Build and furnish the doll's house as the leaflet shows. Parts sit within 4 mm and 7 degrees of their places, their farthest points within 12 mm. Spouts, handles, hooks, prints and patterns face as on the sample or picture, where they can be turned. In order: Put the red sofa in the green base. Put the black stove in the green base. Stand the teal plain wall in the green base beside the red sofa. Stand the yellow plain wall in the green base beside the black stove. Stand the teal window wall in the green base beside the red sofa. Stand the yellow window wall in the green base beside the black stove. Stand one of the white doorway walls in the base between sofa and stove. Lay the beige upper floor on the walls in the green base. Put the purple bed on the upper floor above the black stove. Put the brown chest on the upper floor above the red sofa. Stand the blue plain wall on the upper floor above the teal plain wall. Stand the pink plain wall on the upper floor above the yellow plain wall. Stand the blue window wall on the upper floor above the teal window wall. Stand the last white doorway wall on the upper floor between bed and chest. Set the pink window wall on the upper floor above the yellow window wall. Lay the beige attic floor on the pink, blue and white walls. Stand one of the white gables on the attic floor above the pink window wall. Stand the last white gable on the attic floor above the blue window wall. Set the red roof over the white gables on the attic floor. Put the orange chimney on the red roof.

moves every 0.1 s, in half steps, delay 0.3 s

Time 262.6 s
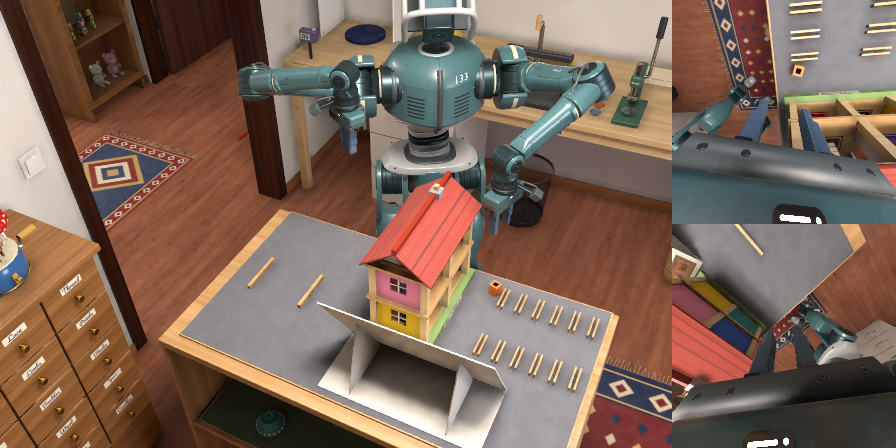C541 R492762628500600500450500587025e430729664 L588808587501600501427501432044e646722628

L498598481e486566481
L500588490e495570486
L499570496e493554490
L499550498
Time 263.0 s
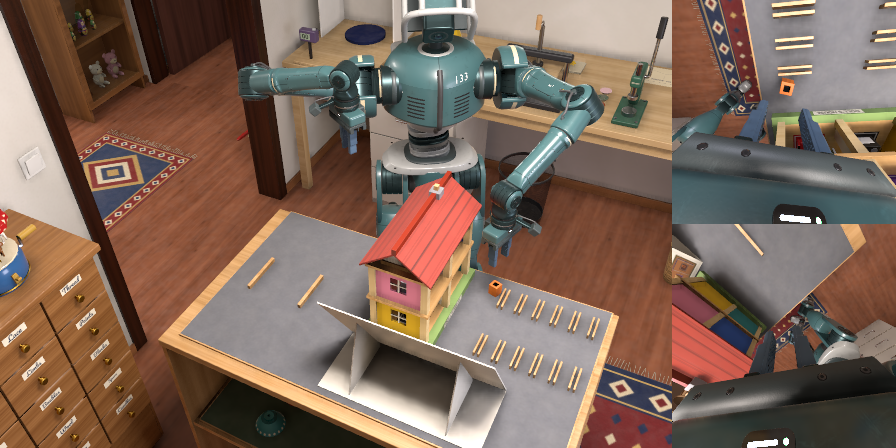C541 R491762628500600500450500587025e430729664 L588829580501600500427501432044e640734621

L500532500
L500516500
hold
hold
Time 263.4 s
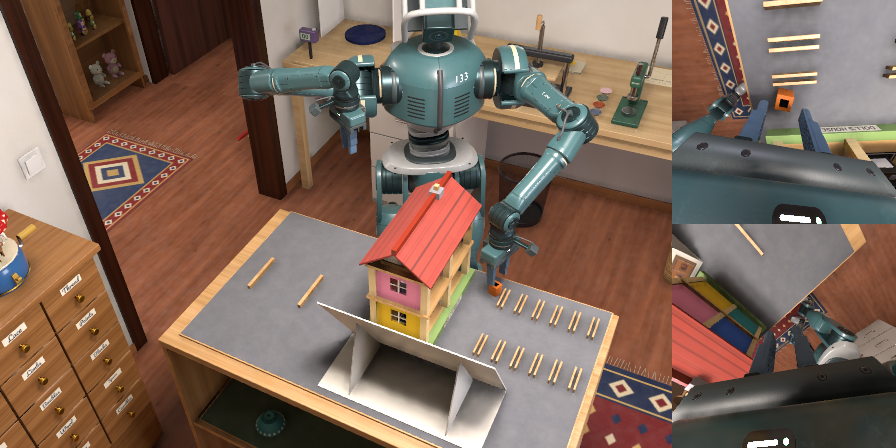C541 R492762628500600500450500587025e430729664 L588843579501600500427501432044e638746619

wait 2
L500510500
L500522500
L500534500
L502542499
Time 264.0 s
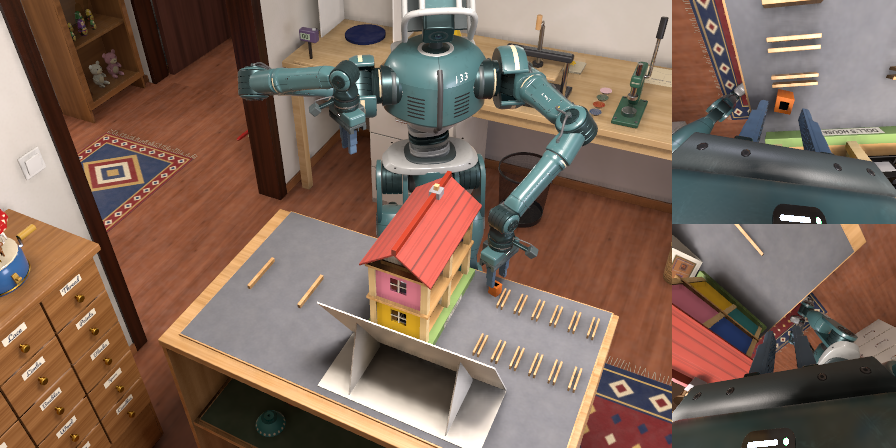C541 R492762628500600500450500587025e430729664 L588844579501600500427500432044e637747618

L502536499
L500522500
L500510500
hold
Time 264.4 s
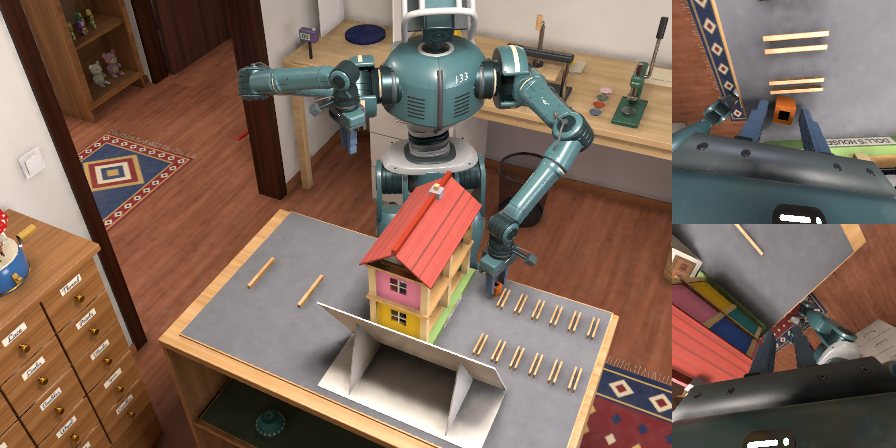C541 R492762628500600500450500587025e430729664 L588852579501600500427501432044e636752618

L500500500
L500500500500500500475
hold
hold
hold
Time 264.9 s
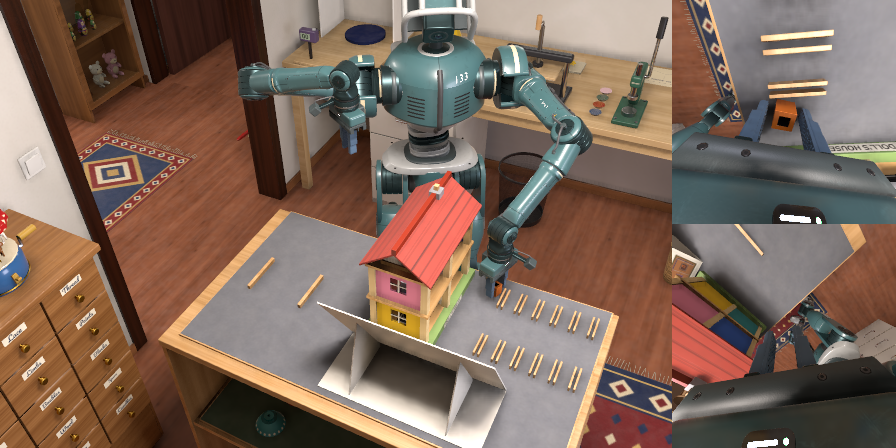C541 R492762628500600500450500587025e430729664 L588854579501600500427500432044e635754618

hold
hold
L500498500
L500488500500500500493
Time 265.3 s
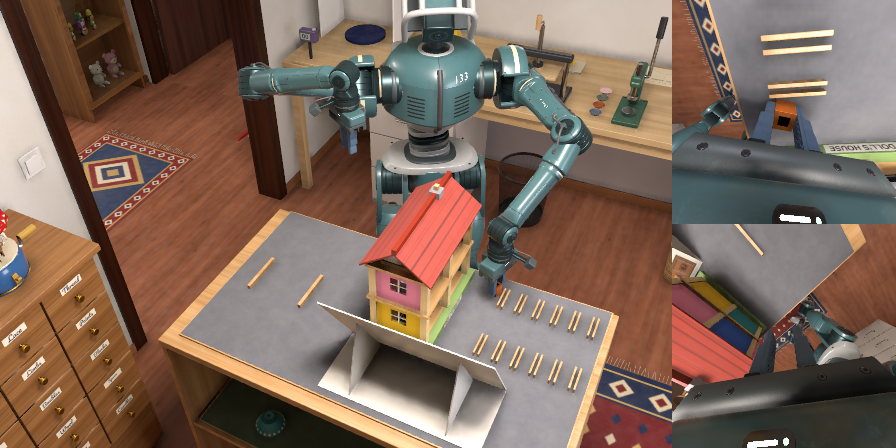C541 R492762628500600500450500587025e430729664 L588854579501600500426500432025e635754618

L500474500500498500504
L498456501
L498438501500498500500
L498418501500492500500
L497406502501488502500
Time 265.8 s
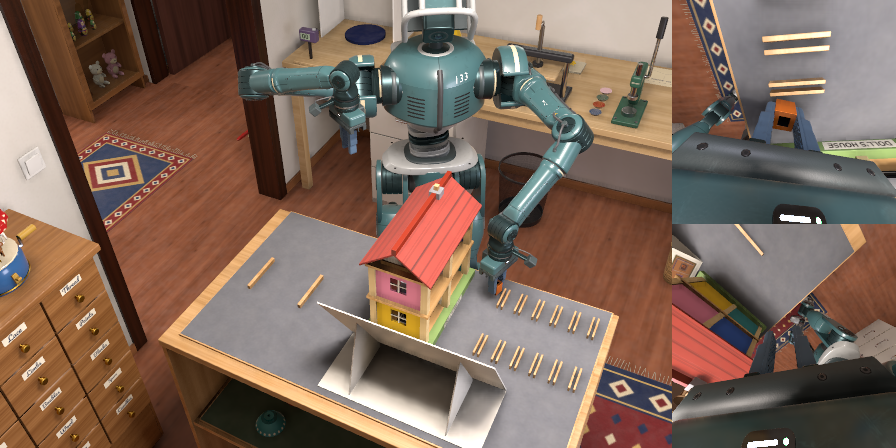C541 R492762628500600500450500587025e430729664 L588851579501600500427501432025e636752618

L496398501501486502500
L496398501500484500500
L494398502500482500500e504440515
L490398503502482499500
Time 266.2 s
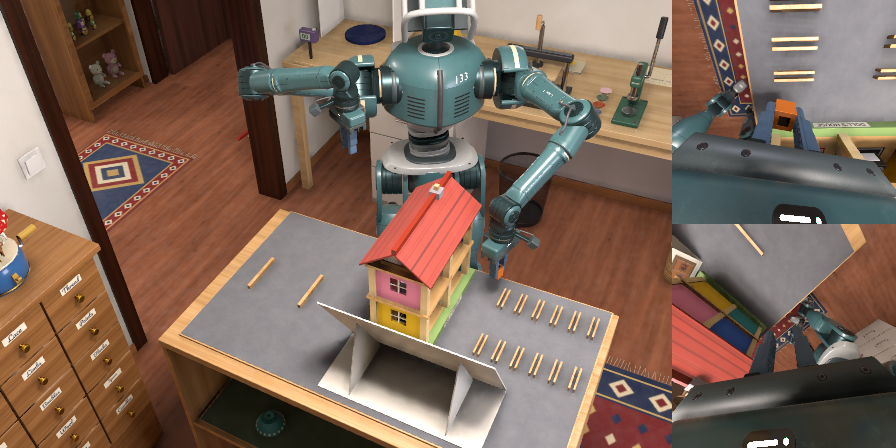C541 R492762628500600500450500587025e430729664 L588834579500600500431500428025e640742620

L488398504502484499500
L484398505500484500500
L479400506500486500500
L470402507500490500500
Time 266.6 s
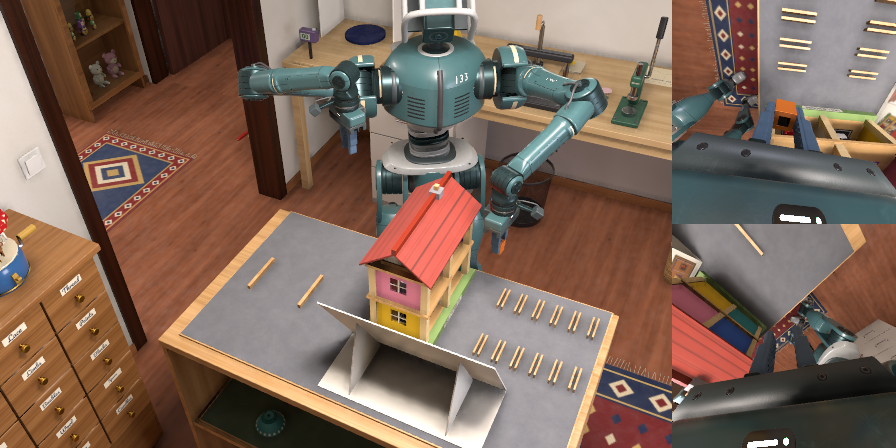C541 R492762628500600500450500587025e430729664 L586812579500600500441500419025e642729623

L457412512
L444420515
L432430519
L424434519
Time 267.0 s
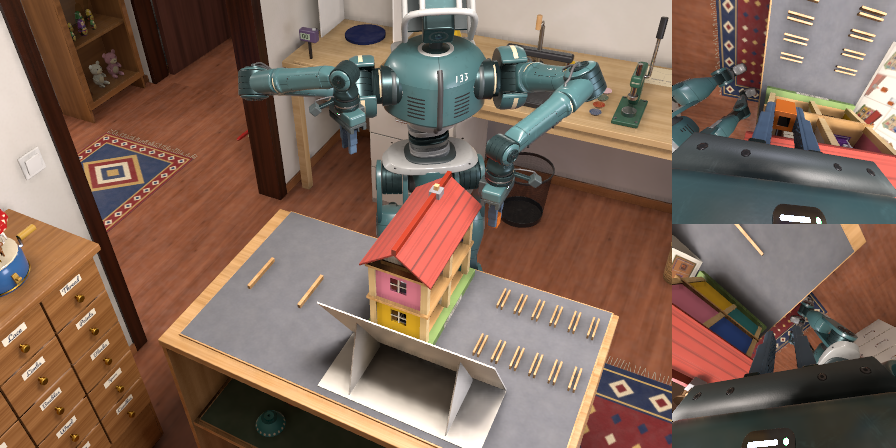C541 R492762628500600500450500587025e430729664 L582789580500600499449500414025e640719627

L423436520
L423436520
L427442519
L433452517
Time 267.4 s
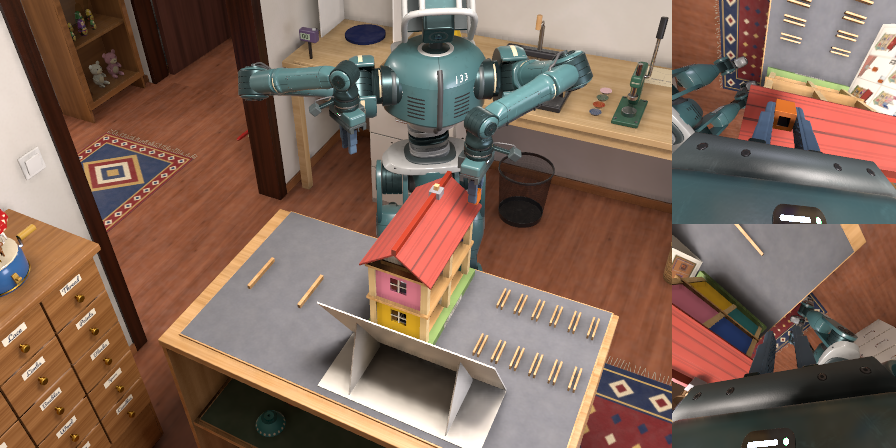C541 R492762628500600500450500587025e430729664 L567773584501600499450500413025e629712627

L448476514
L464500509
L481516504
L493520500
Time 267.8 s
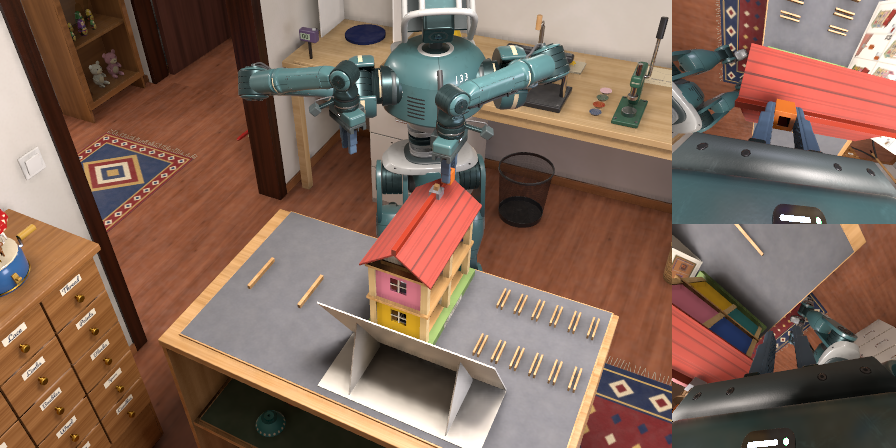C541 R492762628500600500450500587025e430729664 L551761588501600499450500413025e615707628

L500514500
hold
hold
hold
